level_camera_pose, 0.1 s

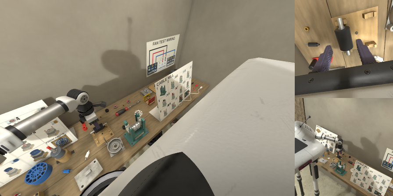R -313 527 323, -1 100 1, 66 1 -75, 54. Base. Camera 608, 0 69 72, 100 0 0
R422632331499600501566501425054 B500500500

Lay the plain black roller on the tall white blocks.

hold
